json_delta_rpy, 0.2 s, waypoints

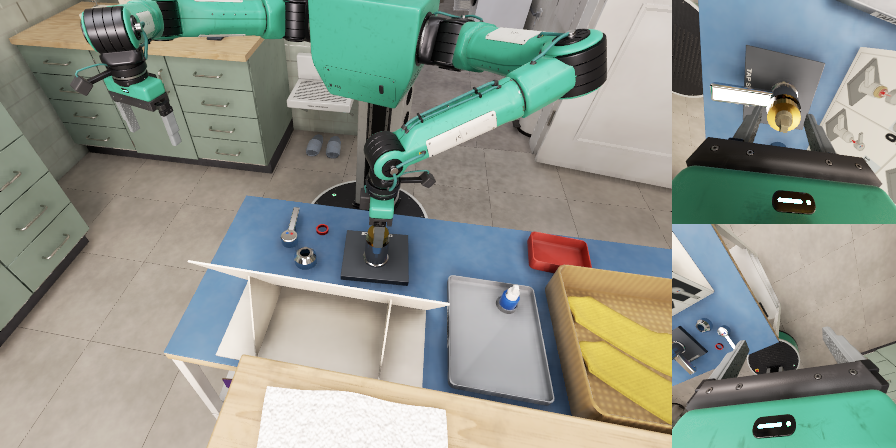R 698 -240 302, 0 0 -100, 0 -100 0, 110. L 594 251 116, 0 0 -100, 94 35 0, 62. Camera 1162 432 759, -61 -31 -72, -44 90 -1

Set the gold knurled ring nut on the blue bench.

{"right": {"position": {"x": 0.4, "y": -0.5, "z": -0.6}}, "left": {"position": {"x": -0.2, "y": -0.4, "z": -2.1}, "rotation": {"roll": 0.3, "pitch": -0.2, "yaw": -0.3}}}
